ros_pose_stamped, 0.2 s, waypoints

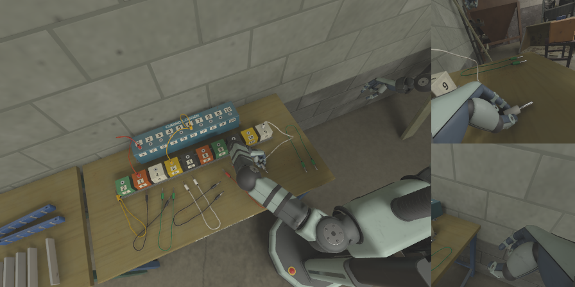R 505 -306 1074, 7 57 -82, 99 -14 -1, 15, tips 13 20 104, 12 59 106, 6 36 62, -8 34 55. L 462 194 812, -57 -13 -81, -20 98 -2, 4, tips 14 -26 105, 13 -49 106, 5 -36 62, -8 -34 55. Base. Camera 113 517 1915, 45 -12 -89, -36 -93 -6
right_pose: {position: {x: 0.5053, y: -0.3060, z: 1.0740}, orientation: {x: -0.719, y: -0.626, z: -0.226, w: 0.202}}
right_gripper: {position: 0.0153}
right_thumb: {thumb_x: 0.0125, thumb_y: 0.0198, thumb_z: 0.1044}
right_index: {index_x: 0.0125, index_y: 0.0593, index_z: 0.1055}
right_middle: {middle_x: 0.0056, middle_y: 0.0361, middle_z: 0.0618}
right_ring: {ring_x: -0.0084, ring_y: 0.0340, ring_z: 0.0553}
left_pose: {position: {x: 0.4620, y: 0.1942, z: 0.8121}, orientation: {x: 0.093, y: -0.947, z: 0.039, w: 0.306}}
left_gripper: {position: 0.0042}
left_thumb: {thumb_x: 0.0138, thumb_y: -0.0258, thumb_z: 0.1049}
left_index: {index_x: 0.0132, index_y: -0.0490, index_z: 0.1064}
left_middle: {middle_x: 0.0051, middle_y: -0.0362, middle_z: 0.0622}
left_ring: {ring_x: -0.0082, ring_y: -0.0338, ring_z: 0.0553}
base: {forward: 0.0000, left: 0.0000, turn_left: 0.000}

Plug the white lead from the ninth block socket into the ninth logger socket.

right_pose: {position: {x: 0.5056, y: -0.3059, z: 1.0740}, orientation: {x: -0.719, y: -0.626, z: -0.226, w: 0.201}}
right_gripper: {position: 0.0151}
right_thumb: {thumb_x: 0.0125, thumb_y: 0.0192, thumb_z: 0.1048}
right_index: {index_x: 0.0124, index_y: 0.0590, index_z: 0.1055}
right_middle: {middle_x: 0.0056, middle_y: 0.0362, middle_z: 0.0620}
right_ring: {ring_x: -0.0084, ring_y: 0.0342, ring_z: 0.0551}
left_pose: {position: {x: 0.4617, y: 0.1948, z: 0.8103}, orientation: {x: 0.093, y: -0.947, z: 0.038, w: 0.306}}
left_gripper: {position: 0.0000}
left_thumb: {thumb_x: 0.0138, thumb_y: -0.0388, thumb_z: 0.1009}
left_index: {index_x: 0.0152, index_y: -0.0350, index_z: 0.1003}
left_middle: {middle_x: 0.0051, middle_y: -0.0362, middle_z: 0.0591}
left_ring: {ring_x: -0.0082, ring_y: -0.0338, ring_z: 0.0523}
